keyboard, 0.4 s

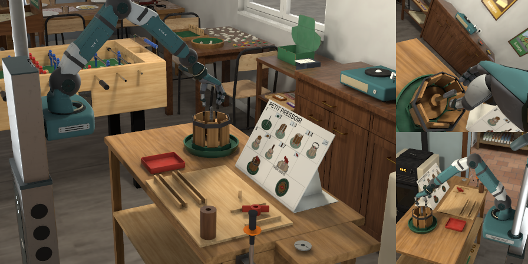R 57 814 2399, 0 100 -2, 90 1 45, 51, tips 15 14 125, 21 80 126, 4 80 125. Base. Camera 1882, 0 37 93, 100 0 0

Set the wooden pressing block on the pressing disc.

> a3 r11 s76 e7 z15 thumb 0 -2 0 index 0 2 0 middle 0 2 0
